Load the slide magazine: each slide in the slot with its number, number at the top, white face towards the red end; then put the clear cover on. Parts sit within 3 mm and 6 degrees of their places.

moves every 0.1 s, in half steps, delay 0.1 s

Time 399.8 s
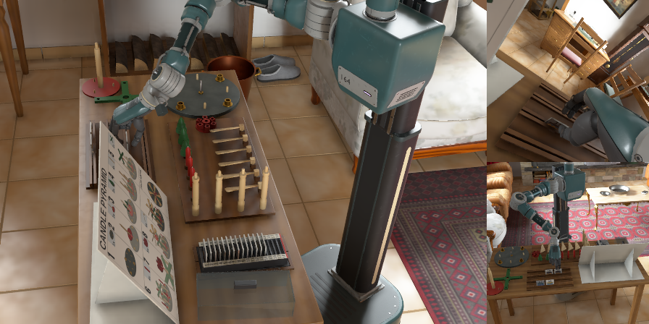C539 R433769595494600499401494485021t515529624i523565626m506564625r490540566l479539560e490680666

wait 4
R501498498
hold
hold
R504498498
hold
R503500500t500502500i500497500m500497500
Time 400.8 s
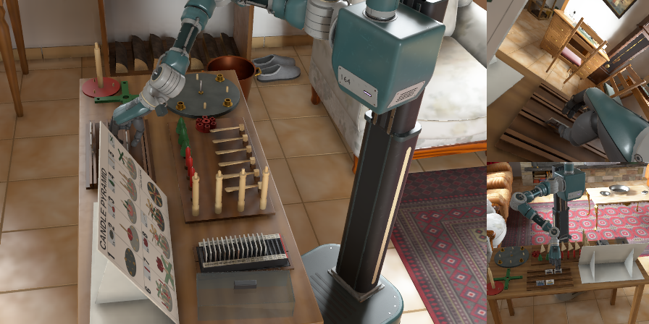C539 R433769595494600499401494485021t515529624i523565626m506564625r490540566l479539560e490680666

R503508500t500504500i500495500m500495500
R503518500t500504500i500494500m500495500
R503522500t500504500i500494500m500495500
R503520500t500504500i500494500m500495500
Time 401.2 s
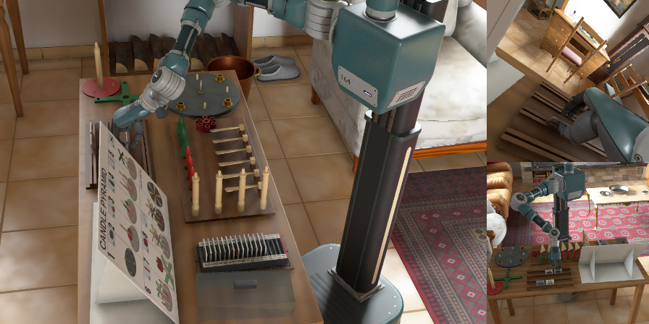C539 R433771595494600499401494485012t515533624i523559626m506559625r490540566l479539560e489680665

R503512500t500504500i500494500m500495500
R502506501t500504500i500494500m500495500
R502502501t500504500m500495500
Rt500502500
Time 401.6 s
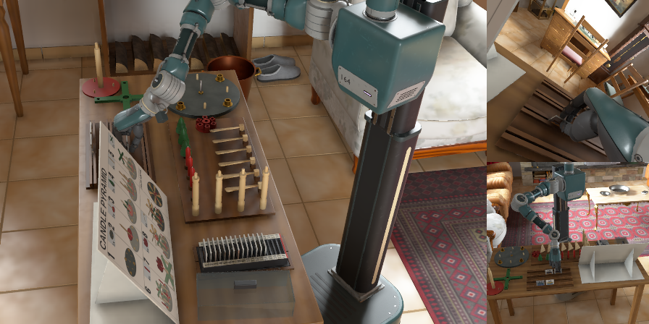C539 R433774595494600499401494485001t515537624i524553626m506554626r490540566l479539560e489681664

R503494500t500504499i499497499m500499499l500500499
R503484500t501508497i499495498m500497497r500500497l501500497
R503464500t501509497
R504442498t501510497i499494498m500495498r500500497l501501497
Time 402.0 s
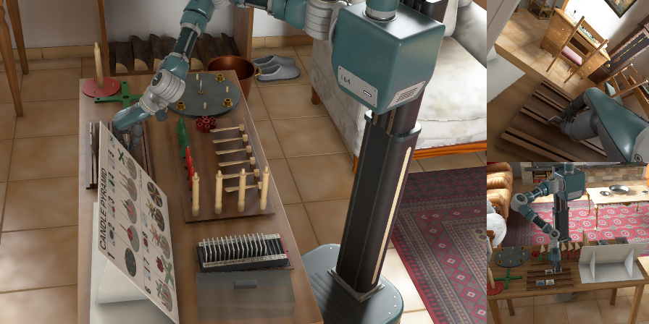C539 R433772595494600499401494485000t515538624i524551626m506553625r490540564l479539558e489681665

R508416494500496500500t501509497r500500497l501501497
R515398489500488500500
R534392474500472500500m499495498r500500497l500500498
R553398458500454500500
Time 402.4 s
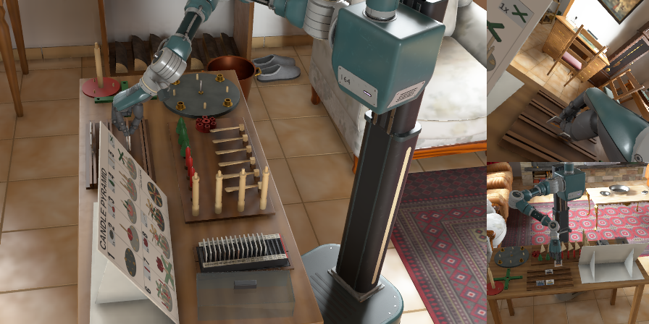C539 R434754594494600498402494479000t515538624i524551626m507552625r490540561l479540555e493678671

R566410445500440500500i499496498r500501497l500500498
R571424439501434498500
R575436437501430498500
R576444436498430499500r500501498l500501499
